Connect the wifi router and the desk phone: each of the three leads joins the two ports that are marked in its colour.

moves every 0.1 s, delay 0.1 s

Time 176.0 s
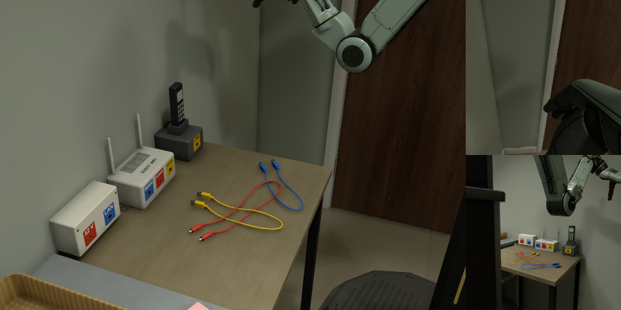C532 R530606642467587536571498570115t519487648i527625649m505626650r484626645e582619565

hold
R499503495
R497508487
R495514479501499502500
R493518473502498504500
R492522467502497505500
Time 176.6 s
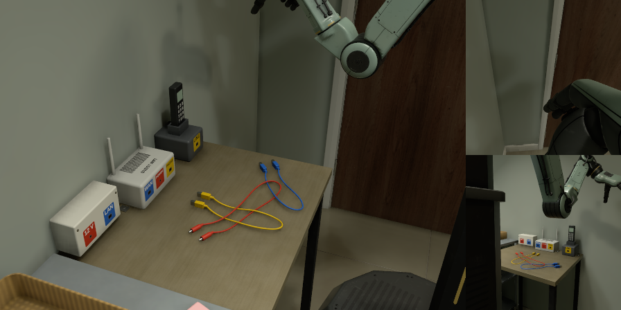C532 R529610636465586537571498571115t519487648i527625649m505626650r484626645e584621561

R492525463503497506500
R491527460503497506500
R490527459502497506500
R490527460502497506500
R490528460502497505500
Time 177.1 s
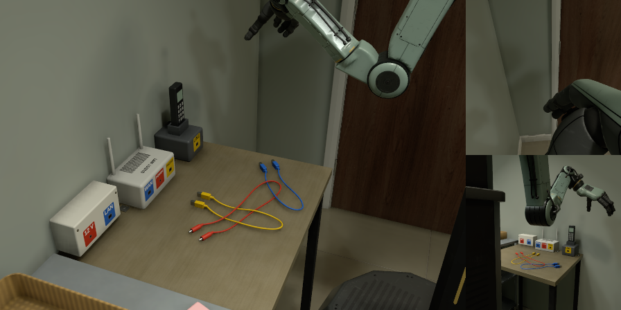C532 R523624614454580539567502574115t519487648i527625649m505626650r484626645e598628547

R490528460502496505500
R490527460502496506500
R491528460502497506500
R491528460502497506500
R491525463502496506500
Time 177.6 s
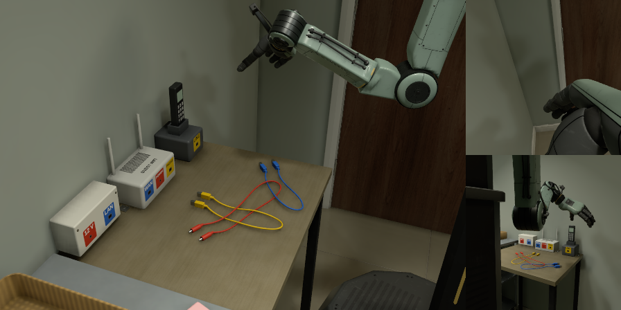C532 R517639592444572541562504578115t519487648i527625649m505626650r484626645e611631539

R492523467502496505500
R493519473501497503500
R494515478500499502500
R496509486
hold
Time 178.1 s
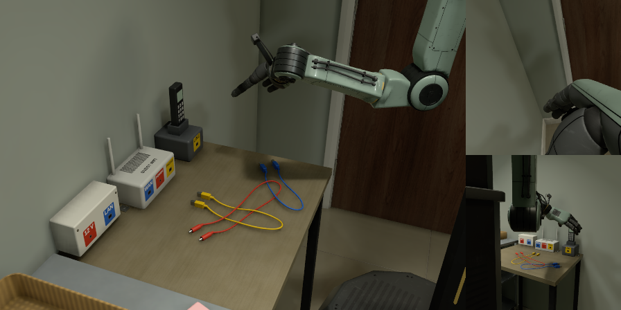C532 R513650576437566541559506581115t519487648i527625649m505626650r484626645e616631537

hold
R500500501
hold
hold
R500500499500499500500
R500500499 B500500498
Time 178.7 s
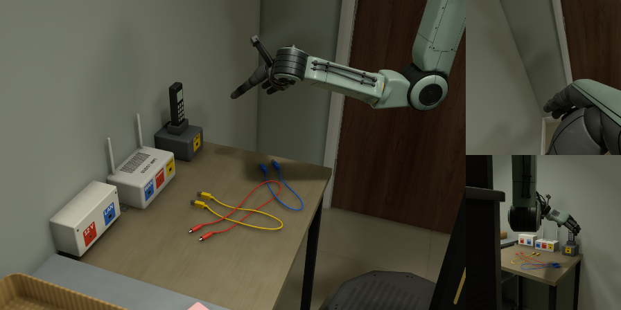C532 R513650576437567540559506581115t519487648i527625649m505626650r484626645e616631537

R500500499 B500500497
R499500498 B500500495
R499500497 B500500494
R498500497500499500500 B500500493
R498500496 B500500492
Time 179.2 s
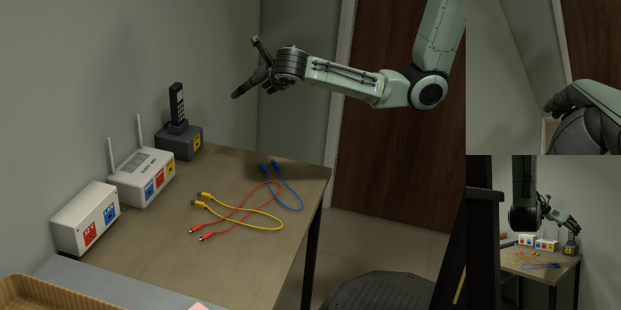C532 R513650577437567541559506581115t519487648i527625649m505626650r484626645e616631538

R498500494500499500500 B500500491
R498500493500498500500 B500500490
R497500493500498500500 B500500489
R497500492500498500500 B500500488
R497500491500498500500 B500500487
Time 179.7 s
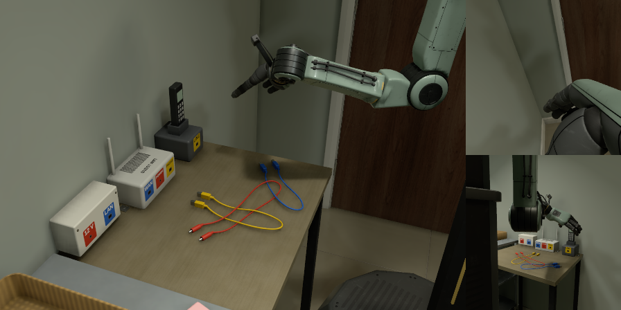C532 R513650578438566541559506580115t519487648i527625649m505626650r484626645e616631538

R496500489500497500500 B500500486
R496499489500497500500 B500500485
R496499488500497500500 B500500484
R495500487500497500500 B500500484
R494500487500497500500 B500500483
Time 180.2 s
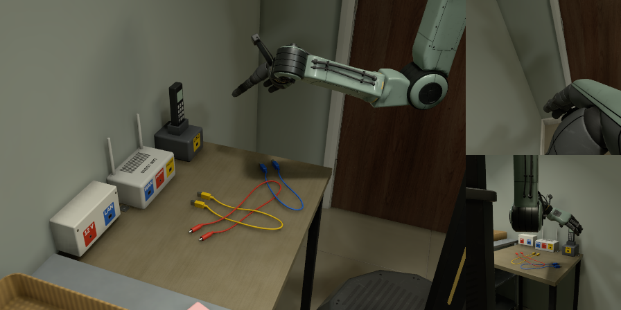C532 R514650579438566542560506580115t519487648i527625649m505626650r484626645e617631539

R494500486499497500500 B500500482
R495500485499497500500 B500500480
R494500485500496500500 B500500480
R494500484500496500500 B500500480
R493500483500496500500 B500500479
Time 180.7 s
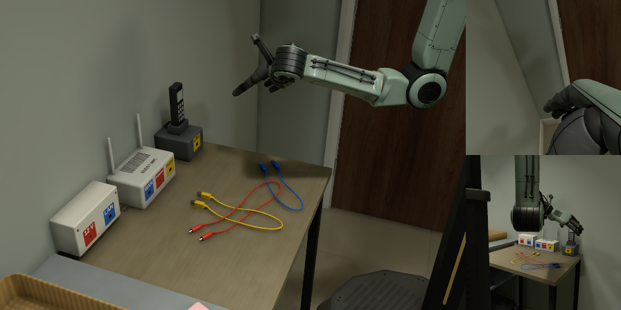C532 R514650580438567542561506579115t519487648i527625649m505626650r484626645e616631540

R493500482500495500500 B500500478
R493500482500495500500 B500500477
R493500482500496500500 B500500477
R492500481500496500500 B500500477
R492500480499495500500 B500500477
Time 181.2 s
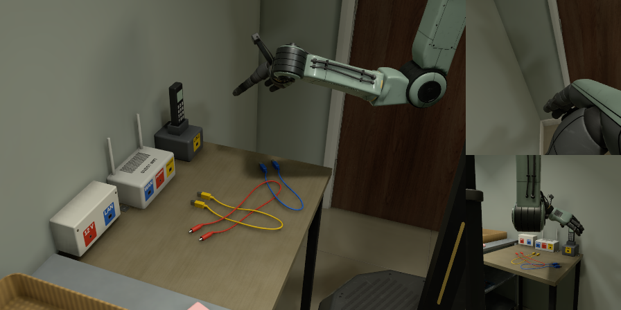C532 R515650581439566543561506579115t519487648i527625649m505626650r484626645e616631541

R492500480499495500500 B500500476
R493500480500495500500 B500500476
R493500480500495500500 B500500476
R492500479500495500500 B500500475
R492500479500495500500 B500500475
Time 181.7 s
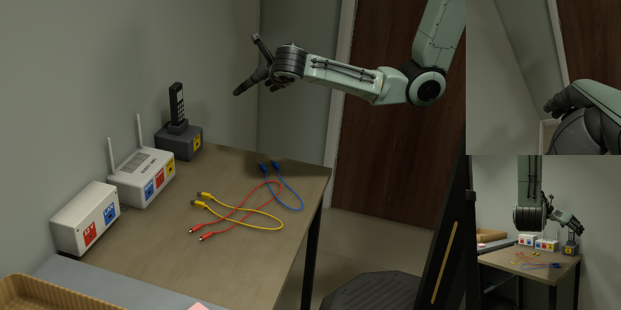C532 R515650581439567543561506579115t519487648i527625649m505626650r484626645e616631542

R492500479500495500500 B500500475
R491500479499495500500 B500500476
R491500479499495500500 B500500476
R492500479500495500500 B500500476
R492500479500495500500 B500500476
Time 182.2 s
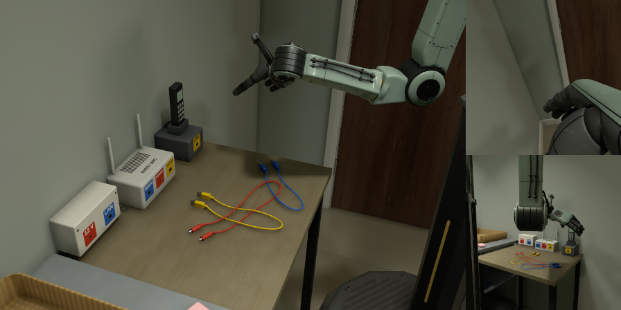C532 R515650581439567543562506578115t519487648i527625649m505626650r484626645e616631542

R492499480500495500500 B500500476
R492500480500494500500 B500500476
R492500480499494500500 B500500476
R492500480499495500500 B500500477
R492500479500496500500 B500500478
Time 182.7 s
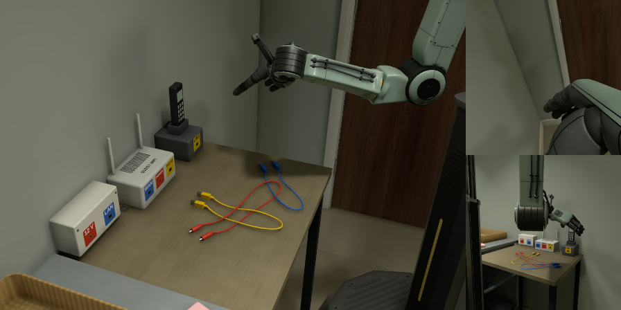C532 R515650581439567543561506579115t519487648i527625649m505626650r484626645e616630543

R492500479500495500500 B500500478
R492500481500495500500 B500500478
R493500482500495500500 B500500479
R493500482500496500500 B500500480
R493500481499496500500 B500500481
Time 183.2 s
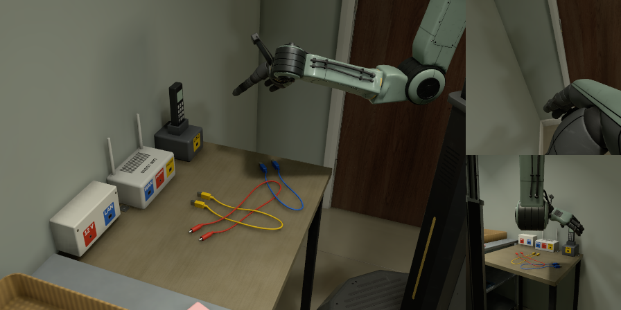C532 R514650581439567543561506579115t519487648i527625649m505626650r484626645e616630543

R493500482499496500500 B500500481
R494500483500496500500 B500500482
R494500484500496500500 B500500483
R494500485500496500500 B500500484
R494499486500496500500 B500500485
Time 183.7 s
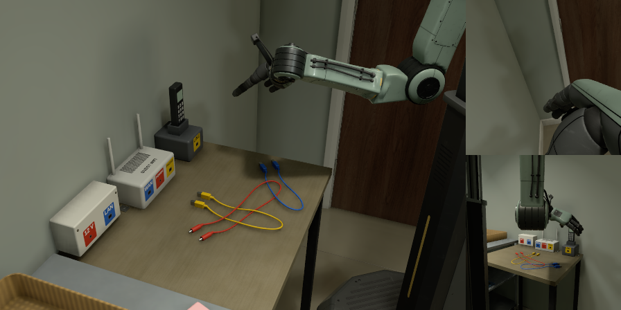C532 R514650580439567542561506579115t519487648i527625649m505626650r484626645e616630543

R494499486500496500500 B500500486
R495500487500497500500 B500500487
R496500488500497500500 B500500487
R496500489499497500500 B500500488
R496500489499497500500 B500500490
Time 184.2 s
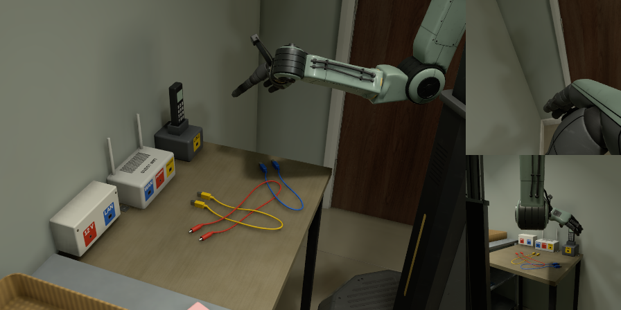C532 R514650579438567542560506580115t519487648i527625649m505626650r484626645e616630543

R496500489500498500500 B500500491
R496500491500498500500 B500500492
R497500492500498500500 B500500493
R498500493500498500500 B500500494
R498500494 B500500495
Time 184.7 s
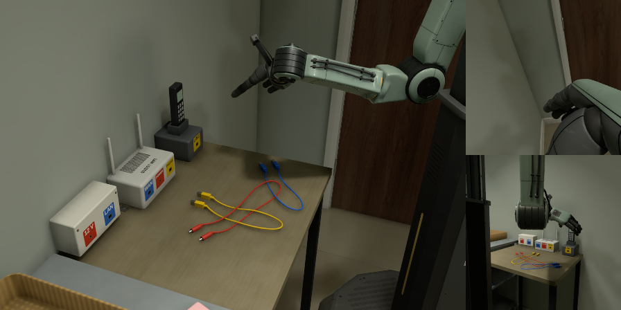C532 R513650578438567541559506580115t519487648i527625649m505626650r484626645e616629543

R498500495500499500500 B500500497
R499500496500499500500 B500500498
R499500497500499500500
R499500497 B500500499
R499500497500499500500 B500500498
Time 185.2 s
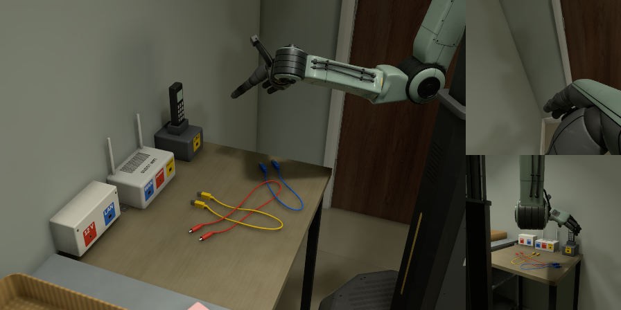C532 R513650577438567541559506581115t519487648i527625649m505626650r484626645e616629543

R499500497 B500500497
R499500497 B500500496
R499500497500499500500 B500500494
R499500497 B500500492
R499500496500499500500 B500500491
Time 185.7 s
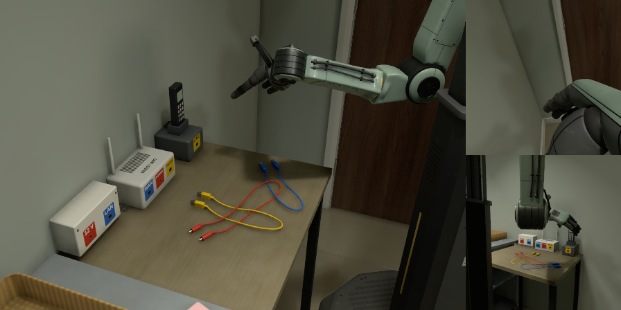C532 R513650577438567541559506581115t519487648i527625649m505626650r484626645e616629543

R498499494500498500500 B500500490
R497499492 B500500489
R497500491500498500500 B500500487
R496500491500498500500 B500500486
R496500490500498500500 B500500486
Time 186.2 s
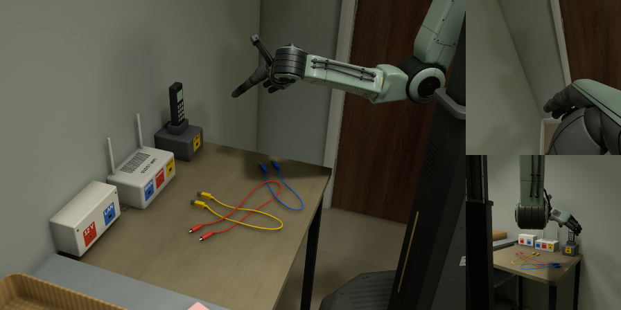C532 R514650578438567541560506580115t519487648i527625649m505626650r484626645e616629543

R496500489500497500500 B500500485
R495500488499497500500 B500500484
R495500487499497500500 B500500483
R495500486500497500500 B500500483
R495500486500496500500 B500500483
